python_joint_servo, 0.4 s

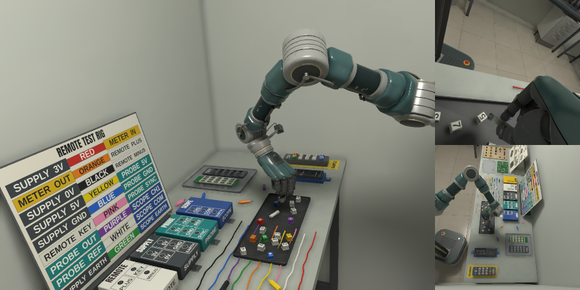R joints 122 28 115 105 54 82 -9, 222 -462 69, -5 0 -100, 19 98 -1, 0, tips 15 37 124, 16 57 127, 6 44 71, -10 40 63, -22 40 57. Torso joints 631. Base. Camera 1039 26 561, -70 -64 -32, -64 76 -10
arm.servo_j([2.134, 0.486, 2.010, 1.824, 0.945, 1.426, -0.149])
arm.gripper.move(0.000)
arm.move_thumb(0.015, 0.037, 0.124)
arm.move_index(0.016, 0.057, 0.127)
arm.move_middle(0.006, 0.044, 0.071)
arm.move_ring(-0.010, 0.040, 0.063)
arm.move_little(-0.022, 0.040, 0.057)
torso.move(0.631)
base.move(0.000, 0.000, 0.000)

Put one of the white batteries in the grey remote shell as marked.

arm.servo_j([2.210, 0.753, 1.720, 1.866, 0.993, 1.494, -0.146])
arm.gripper.move(0.001)
arm.move_thumb(0.016, 0.041, 0.123)
arm.move_index(0.016, 0.052, 0.126)
arm.move_little(-0.021, 0.040, 0.057)
